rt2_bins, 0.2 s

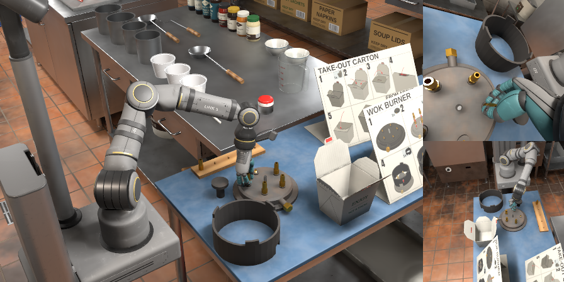R 474 1 941, 33 18 -93, -81 -46 -37, 9, tips 17 29 104, 20 48 104, 5 54 105. Base. Camera -234 -1020 1906, 42 72 -55, 85 -53 -5

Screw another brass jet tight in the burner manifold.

0 128 128 129 128 128 125 217 128 125 128 128 131 128 128 130 128 128 128 128
